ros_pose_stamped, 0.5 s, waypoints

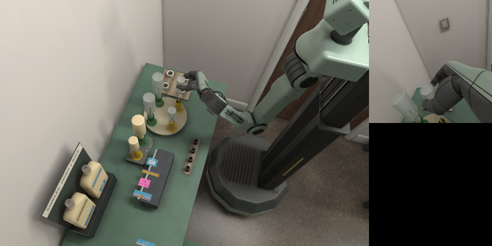R 535 -11 260, 81 -13 -57, -15 -99 1, 21, tips 19 28 149, 20 82 150, 9 54 76, -14 52 67. Base. Camera 375 775 1361, 7 -46 -88, -97 -25 5
pose: {position: {x: 0.5354, y: -0.0106, z: 0.2602}, orientation: {x: 0.885, y: -0.064, z: 0.460, w: 0.038}}
gripper: {position: 0.0208}
thumb: {thumb_x: 0.0192, thumb_y: 0.0281, thumb_z: 0.1485}
index: {index_x: 0.0199, index_y: 0.0822, index_z: 0.1499}
middle: {middle_x: 0.0085, middle_y: 0.0538, middle_z: 0.0761}
ring: {ring_x: -0.0136, ring_y: 0.0516, ring_z: 0.0675}
base: {forward: 0.0000, left: 0.0000, turn_left: 0.000}

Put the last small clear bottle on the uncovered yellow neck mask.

pose: {position: {x: 0.5352, y: 0.0025, z: 0.2603}, orientation: {x: 0.885, y: -0.063, z: 0.460, w: 0.036}}
gripper: {position: 0.0056}
thumb: {thumb_x: 0.0207, thumb_y: 0.0442, thumb_z: 0.1448}
index: {index_x: 0.0221, index_y: 0.0652, index_z: 0.1455}
middle: {middle_x: 0.0086, middle_y: 0.0530, middle_z: 0.0767}
ring: {ring_x: -0.0135, ring_y: 0.0508, ring_z: 0.0680}
base: {forward: -0.0002, left: 0.0000, turn_left: -0.001}
